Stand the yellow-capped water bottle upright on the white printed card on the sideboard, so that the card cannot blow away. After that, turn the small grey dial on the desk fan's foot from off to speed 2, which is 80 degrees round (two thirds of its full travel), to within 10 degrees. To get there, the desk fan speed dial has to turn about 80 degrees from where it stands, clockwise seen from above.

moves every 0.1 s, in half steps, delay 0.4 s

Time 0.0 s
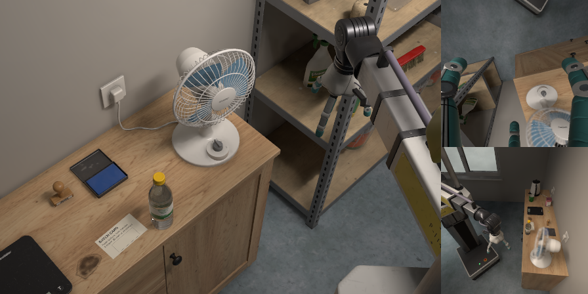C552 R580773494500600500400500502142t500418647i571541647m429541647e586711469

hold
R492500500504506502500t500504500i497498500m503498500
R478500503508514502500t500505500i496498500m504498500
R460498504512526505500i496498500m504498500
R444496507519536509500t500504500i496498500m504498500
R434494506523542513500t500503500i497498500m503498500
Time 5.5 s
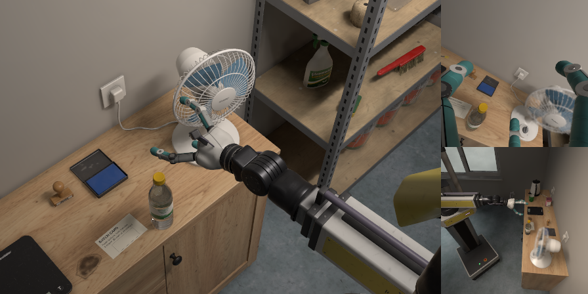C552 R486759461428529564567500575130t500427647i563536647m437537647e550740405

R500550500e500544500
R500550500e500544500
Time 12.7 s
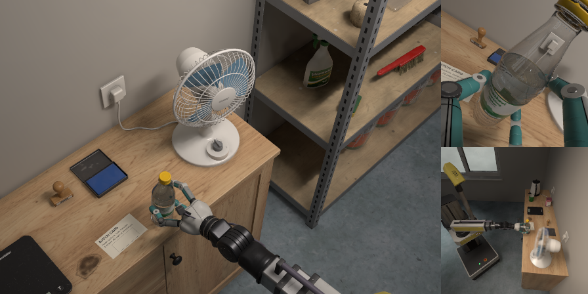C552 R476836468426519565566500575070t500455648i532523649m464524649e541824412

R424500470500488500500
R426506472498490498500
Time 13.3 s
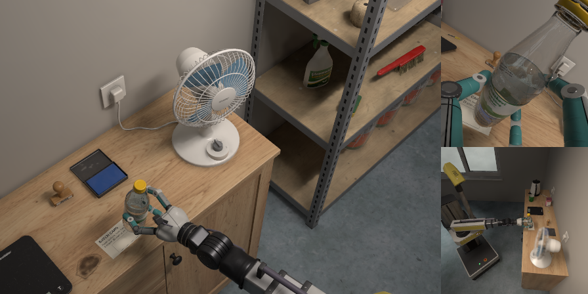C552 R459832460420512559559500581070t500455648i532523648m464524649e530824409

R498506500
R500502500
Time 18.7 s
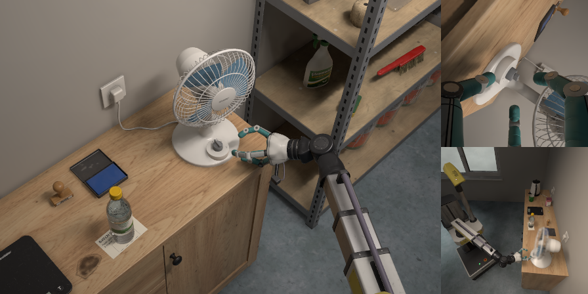C552 R528846521410535526467406512064t500460647i534520646m466520647e589824479

Rt500506500i502501500m499501500
Rt500509503
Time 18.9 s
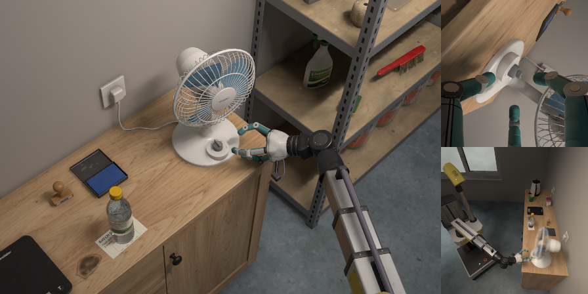C552 R528846523410536526466407510064t500460647i534520646m466520647e589824482

Rt500516499
Rt500524492
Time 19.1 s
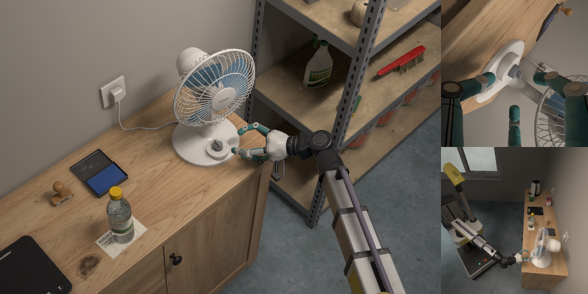C552 R528847523411536526465407510064t500460647i534520646m466520647e589824482

Rt500527487
Rt500525485
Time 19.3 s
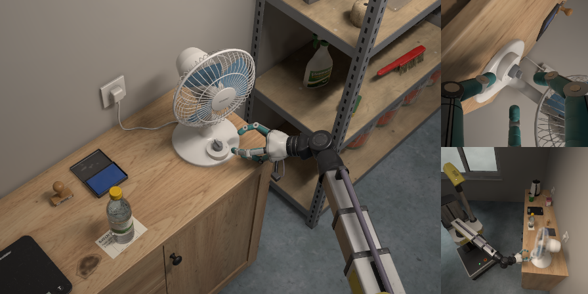C552 R528847523411536526465407510063t500463647i535520646m465520647e589824482

Rt500520487
Rt500517488
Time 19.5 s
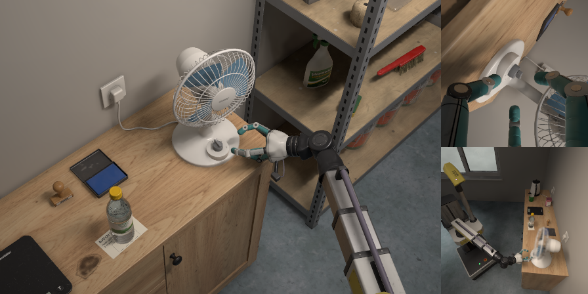C552 R528847523411536526465407510058t500472648i536521646m465520647e589824482

Rt500515489
Rt500513490
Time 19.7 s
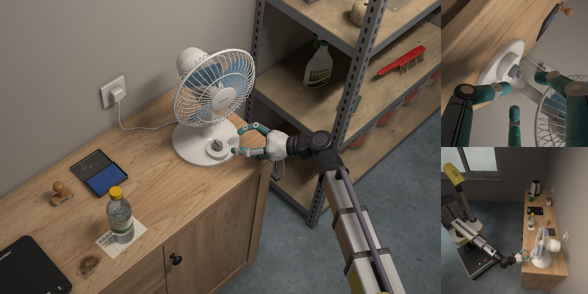C552 R528847523411536526465407510046t500490639i536521646m465520647e589824482

Rt500512490
Rt500512484
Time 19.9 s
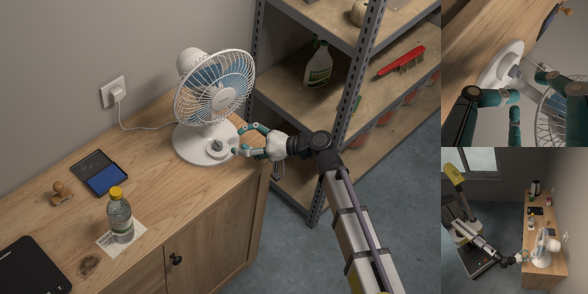C552 R528847523411536526465407510040t500502631i536521646m465520647e589824482

R498500502t500511485
R480506507498500496500t500507490
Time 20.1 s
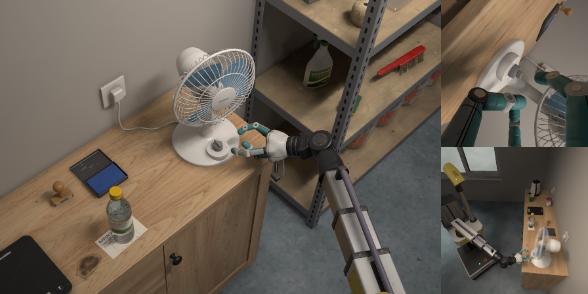C552 R528847523411536526465407510045t500509626i536521646m465520647e589824482

R461512510498500492500t500503493
R449520515497500488500t500500496
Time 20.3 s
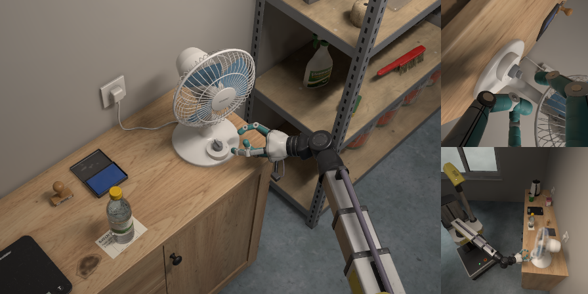C552 R528847523411536526465407510051t500519618i536521646m465520647e589824482

R447524517495500488500t500500496
R455526515495500488500t500500496
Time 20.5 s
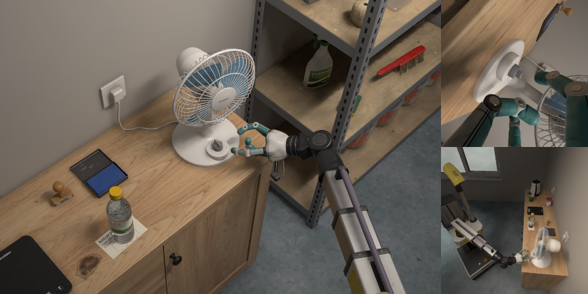C552 R527847523411536526465407510056t500526607i536521646m465520647e588824482

R468524508497500488500t500500496
R484518503498500492500
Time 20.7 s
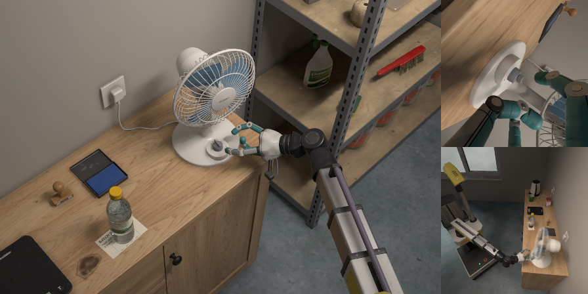C552 R522848525412540526462408511057t500528604i536521646m465521647e584824483

R492510502498500496500t500500499
hold
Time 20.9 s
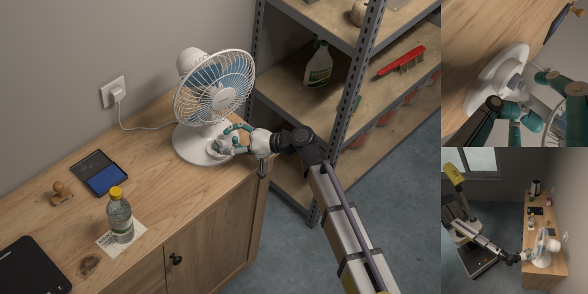C552 R516851526414544525457410513057t500527602i536521646m465521647e578824486

R498500500500500498500t500500501
R500500500t500500501
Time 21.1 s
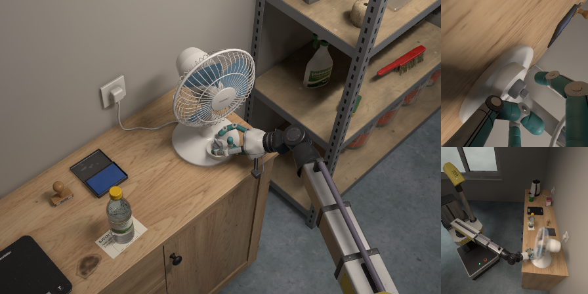C552 R514854527416548525454412513057t500527599i536521646m465521647e574824487

Rt500500502
Rt500501502i490495500m509495500
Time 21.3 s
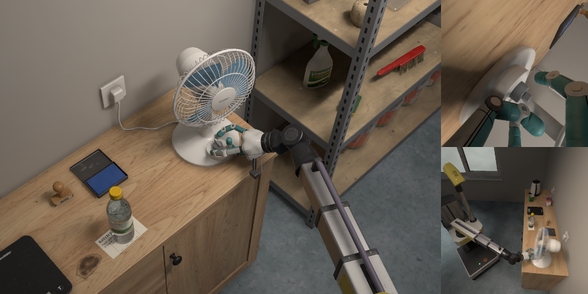C552 R513855527416549524453413514057t500527598i536521646m465521647e573824488

Rt500501503i494496503m506496503
Ri494496503m506496503
Ri493496502m507496501
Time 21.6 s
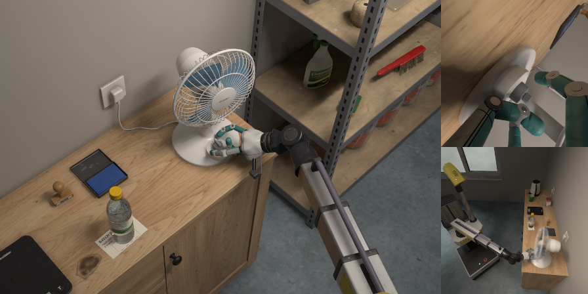C552 R513855527417549524453413514057t500528599i536521646m465521647e573824488

Ri490494500m510494499
Ri489494499m511494499
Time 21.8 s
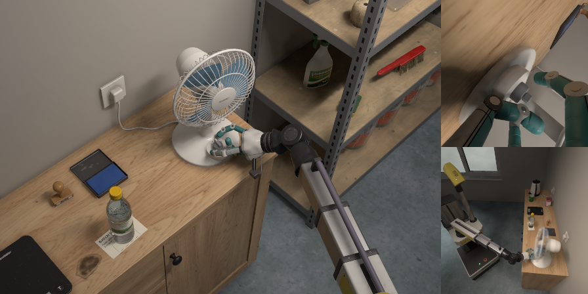C552 R513855527417549524453413514053t500528601i532519646m468519647e573824488

Ri489494498m511494498
Ri490495498m511494498
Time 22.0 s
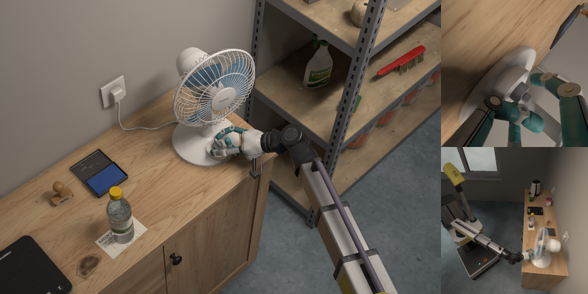C552 R513855527417549524453413514049t500528602i530517649m470517649e573824488

Ri487493496m512493497
hold
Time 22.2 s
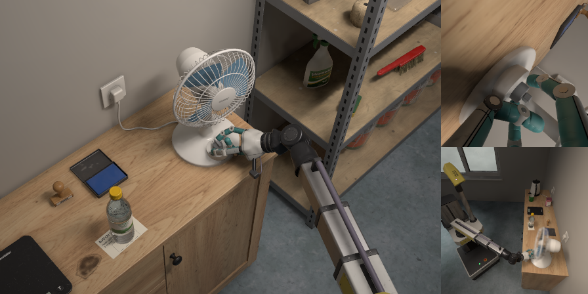C552 R513855527417549524453413514040t500529603i524514649m476514648e573824488

Rm512495496
Ri488495496
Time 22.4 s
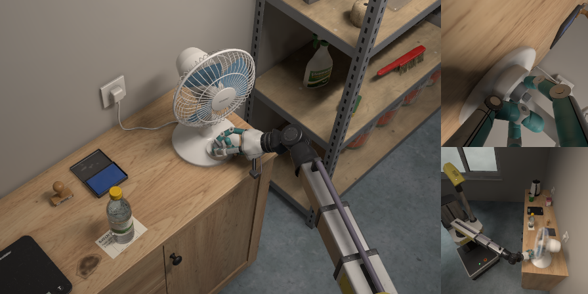C552 R513855527416549524453413514035t500529603i521511649m479512649e573824488

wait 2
R500502498500508498500
R500502496500518498500
R498500494500526498500
R498502494500532498500
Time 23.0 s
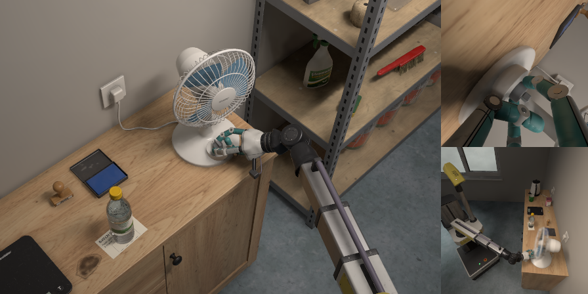C552 R513854527416549524453413514034t500529603i520511649m479511650e573824488

R498502494500536500500
R498504494500536500500
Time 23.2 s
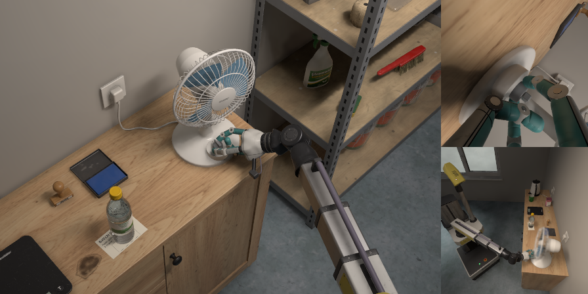C552 R513855527417549526453413515034t500529603i520511649m479511650e572824487

R498504494500536498500
R496502494500538498500
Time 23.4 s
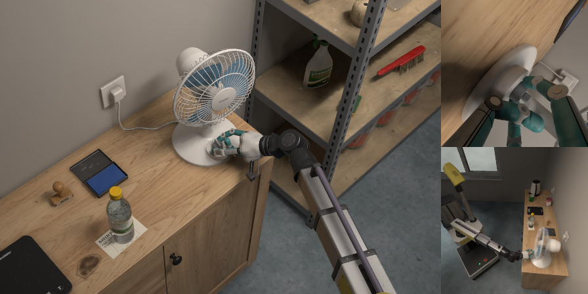C552 R513854527420549534454413519034t500529603i520511649m479511650e571824482

R496502494500538500500
R496502494498536500500
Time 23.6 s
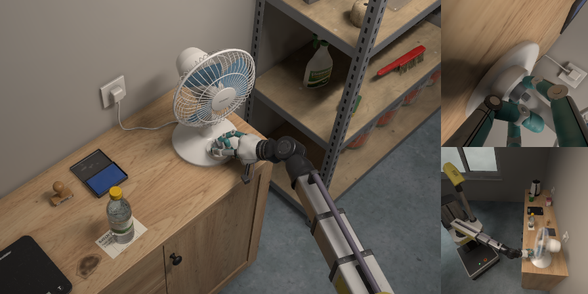C552 R513854527424550541456413524034t500529603i520510649m479511650e568824476

R496502494498536498500
R496502494500536498500
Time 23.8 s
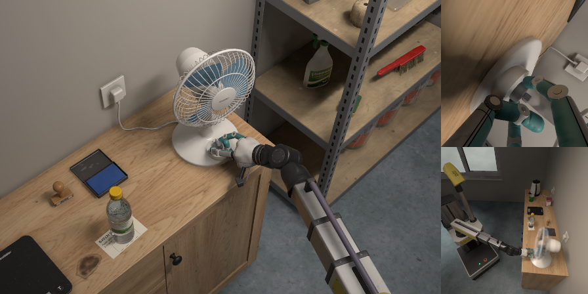C552 R513855526431549553461413530035t500529603i520511650m479512650e565824470

R496502496500536500500
R494502496500538500500
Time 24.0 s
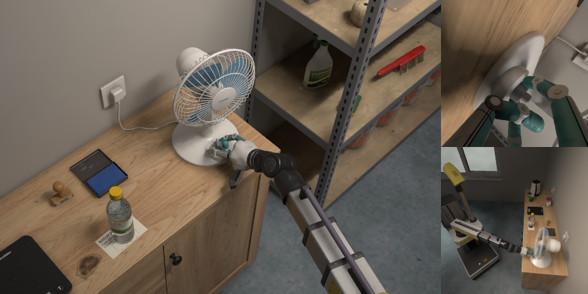C552 R512855526437549560464413534035t500529603i520511650m479512650e561824465

R494502496498538500500
R494502496498536500500
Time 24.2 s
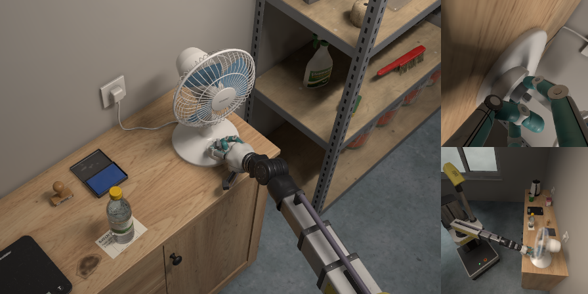C552 R512855526448550569470413540035t500529603i520512650m479512650e556824461

R494502498500536498500
R494500498500538498500
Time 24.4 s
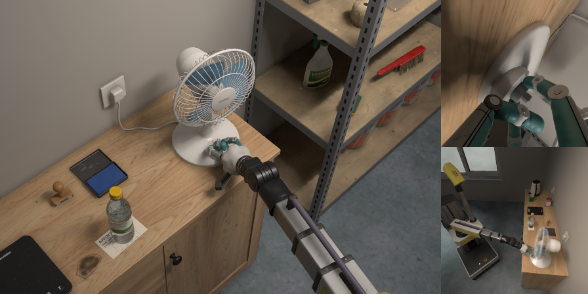C552 R512855526457549576476413543035t500529603i520512650m479512650e552824457

R494500498500538500500
R494500498500538500500
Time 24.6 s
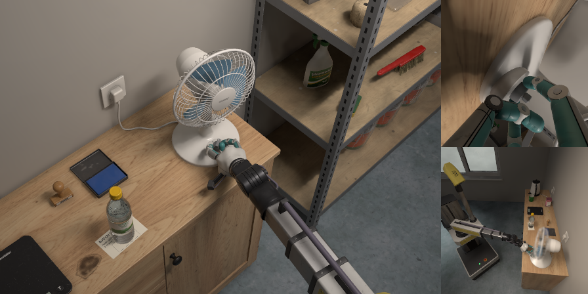C552 R511855525468549581482413546035t500529603i520512650m479512650e546824454

R496500498500536500500
R496500498500532500500
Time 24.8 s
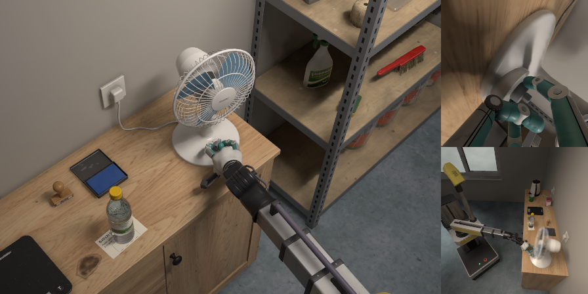C552 R511855525478550584488413548035t500529603i520512650m479512650e540824453

R496500498500524500500
R498500498498518500500
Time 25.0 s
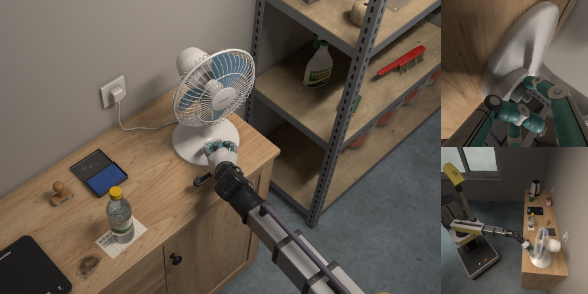C552 R511855525490549586494413549035t500529603i520512650m479512650e533824452

hold
R500502498500504500500
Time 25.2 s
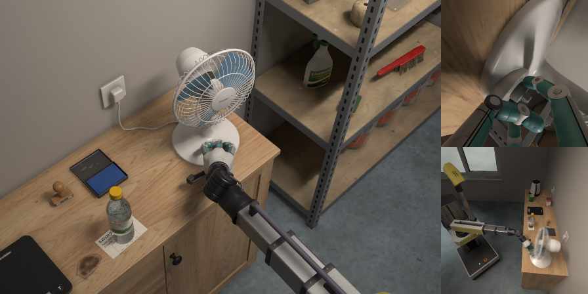C552 R510854525501549587501413549035t500529603i520511650m479512650e526824452

R500502498
hold
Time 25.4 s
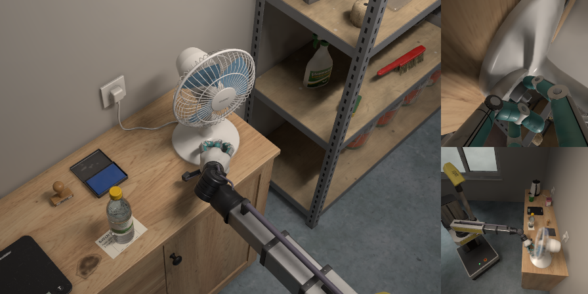C552 R510854525509549587505413549035t500529603i520511650m479511650e522824453

hold
Ri500501500m499501500
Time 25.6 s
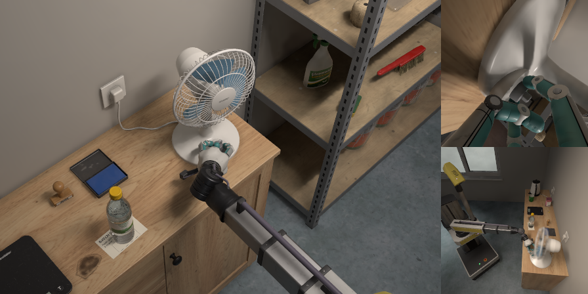C552 R510854525513550586507413549035t500529603i521511650m479511650e520824454

Ri512507501m488507501
hold
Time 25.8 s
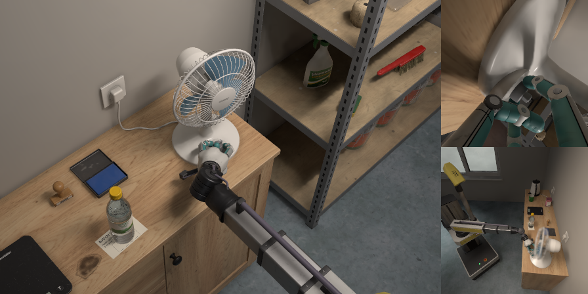C552 R510855525513549586507413548035t500529603i521511650m479511650e520824453

Ri512507501m488507501
Ri509505499m491505499
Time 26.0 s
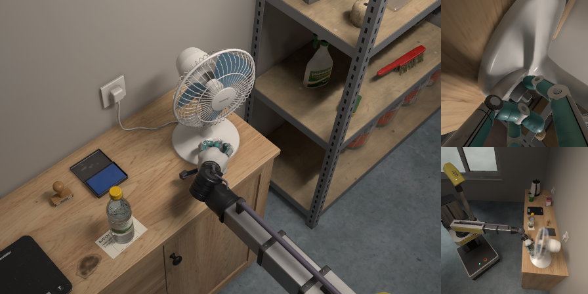C552 R510854525513549586507413548035t500529603i521511650m479511650e520824453

Ri507504498m493504498
Ri506504497m494504497
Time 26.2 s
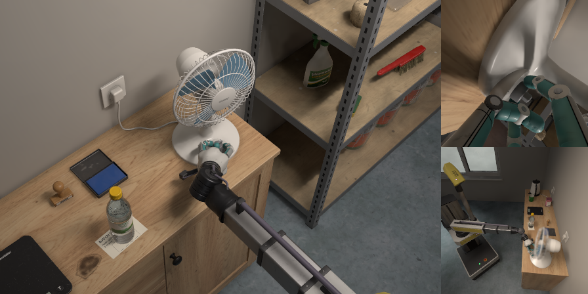C552 R510855525513549586507413549036t500529603i521512650m478512650e520824453

Ri506504497m493504497
Ri507504498m493504498
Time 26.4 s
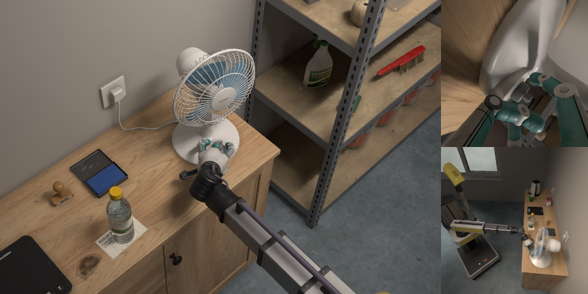C552 R510855525513549586507413549051t500529603i531517651m469518651e520824453

hold
Rm497502499
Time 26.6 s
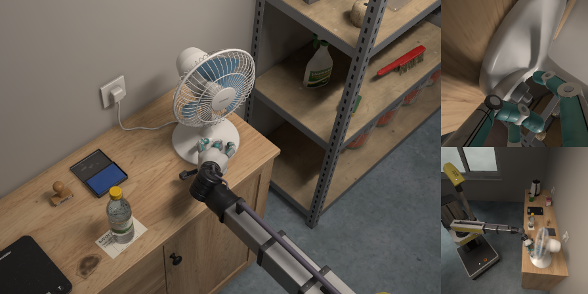C552 R510855525513549586507413549057t500529603i535520650m464520650e519824453

hold
hold
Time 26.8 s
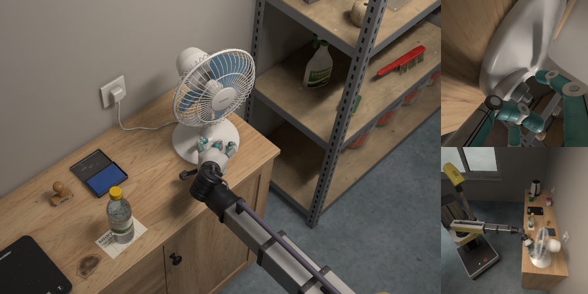C552 R510855525513549586508413549062t500529603i538522648m461522648e520824453

hold
R500498498
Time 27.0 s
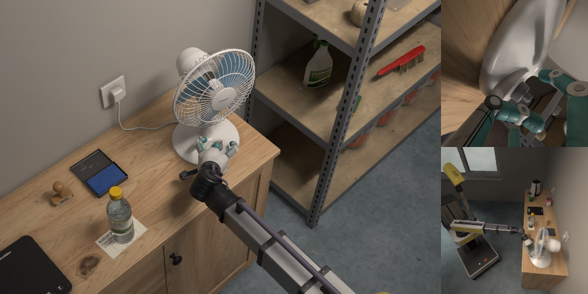C552 R510855525513549586508413549067t500529603i541524647m458524647e519824453

R497490486504500500500
R494480468510500497500
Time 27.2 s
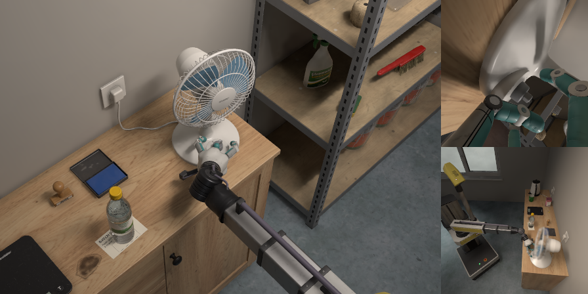C552 R510855525513549586508413549070t500529603i543525647m456525647e520824453

R493470444516500497500
R494464426518500497500
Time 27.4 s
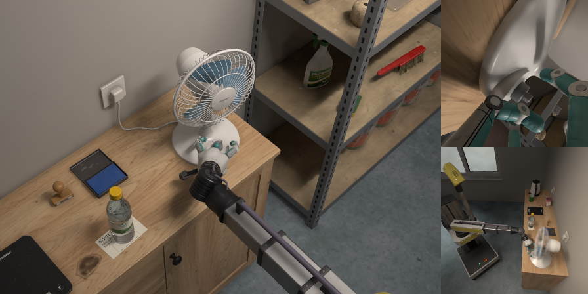C552 R510855525513549586508413549070t500529603i543525647m456525647e520824453

R493462410520500497500
R491464404518500497500
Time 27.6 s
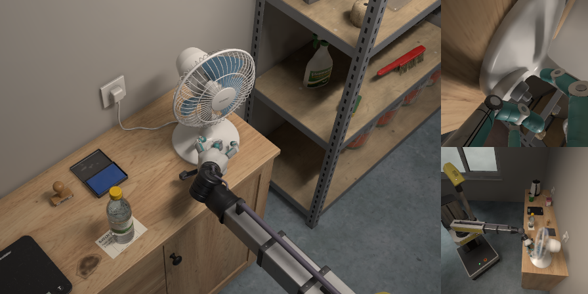C552 R510854524513548587507412548070t500529603i543525647m456525647e519824452

R493464402518500497500
R493468406516500497500
